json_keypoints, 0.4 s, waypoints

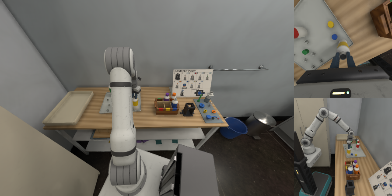R 252 -509 159, 0 0 -100, -99 16 0, 21. Base. Head -72 43. Camera -51 72 751, 22 -70 -68, -95 -31 0
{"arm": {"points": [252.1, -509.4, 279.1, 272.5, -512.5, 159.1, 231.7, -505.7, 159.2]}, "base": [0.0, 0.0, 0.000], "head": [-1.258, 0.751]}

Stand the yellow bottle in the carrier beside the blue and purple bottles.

{"arm": {"points": [243.5, -511.3, 300.3, 253.2, -512.6, 180.3, 233.4, -509.3, 180.3]}, "base": [0.1, 0.0, 0.000], "head": [-1.255, 0.752]}
